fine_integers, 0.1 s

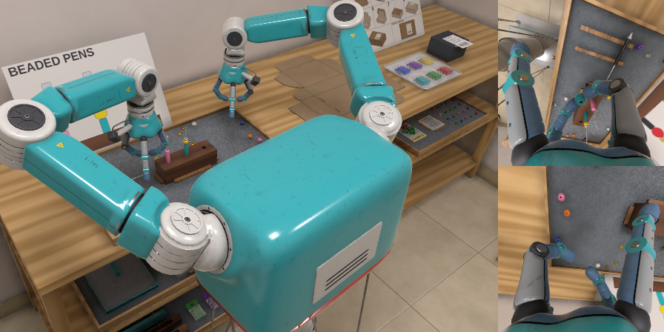R 512 -226 147, 0 0 -100, 65 76 0, 24, tips 0 -19 111, 92 0 112, 0 19 111, -96 0 109. L 408 128 178, -1 0 -100, 51 86 -1, 12, tips 0 13 111, 86 0 116, 0 -13 111, -87 0 116. Base. Camera -418 564 930, 56 -52 -65, -65 -76 6
51181,-22592,14701,-10918,-29429,46,2382,0,-1870,11102,9207,0,11215,0,1852,11059,-9589,0,10890,40840,12843,17848,-8336,-30187,122,1189,0,1261,11094,8603,0,11623,0,-1268,11094,-8651,0,11600,0,0,0

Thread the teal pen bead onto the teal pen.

51190,-22595,14703,-10915,-29427,40,2389,0,-1865,11103,9602,0,10822,0,1879,11075,-9669,0,10846,42318,8954,19704,-10574,-29552,87,0,0,1035,10971,8610,0,11617,0,-874,10884,-8626,0,11619,-23,1,-3
